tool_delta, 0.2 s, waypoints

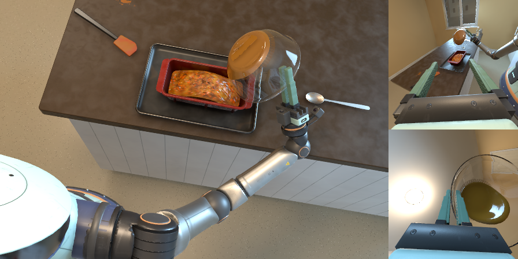R 278 813 478, -30 -72 63, -45 69 57, 10. L -420 761 427, 94 16 29, 29 3 -96, 80. Camera 1995, 6 93 36, 100 -6 0

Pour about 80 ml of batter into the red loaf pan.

R488499514497496495490 L500500499
